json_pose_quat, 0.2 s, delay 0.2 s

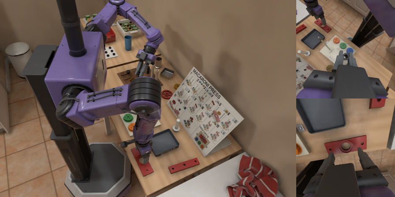R 317 -214 849, 0 0 -100, 40 -92 0, 75. L 302 151 1066, -38 -52 -76, -81 59 0, 18. Base. Camera 287 -721 1825, 6 67 -74, 100 -3 5
{"right": {"position": [0.317, -0.214, 0.849], "rotation": [0.001, -0.979, -0.205, 0.001], "gripper": 0.075}, "left": {"position": [0.302, 0.151, 1.066], "rotation": [0.306, 0.424, -0.838, 0.157], "gripper": 0.018}, "base": [0.000, 0.000, 0.000]}

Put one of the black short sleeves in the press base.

{"left": {"position": [0.302, 0.151, 1.055], "rotation": [0.305, 0.424, -0.838, 0.157], "gripper": 0.000}}
